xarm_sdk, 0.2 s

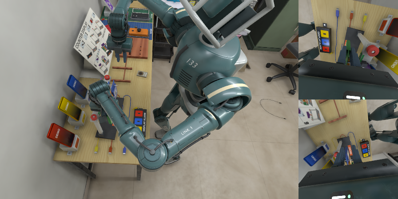R 360 -188 288, -1 1 -100, -94 34 1, 23. L 470 66 190, -1 0 -100, 94 -34 -1, 13. Base. Camera 409 456 906, -18 -51 -84, -97 24 6
right.set_servo_cartesian([359.5, -188.1, 287.5, 179.3, 0.2, -110.1])
right.set_gripper_position(174)
left.set_servo_cartesian([469.8, 66.4, 190.4, -179.6, 0.3, 70.0])
left.set_gripper_position(104)
base.move(0.0, 0.0, 0.0)

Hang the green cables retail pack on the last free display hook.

right.set_servo_cartesian([359.5, -188.1, 287.6, 179.3, 0.2, -110.1])
left.set_servo_cartesian([480.8, 62.8, 188.6, -179.7, 0.2, 70.1])
left.set_gripper_position(91)
base.move(-0.1, -0.1, 0.0)
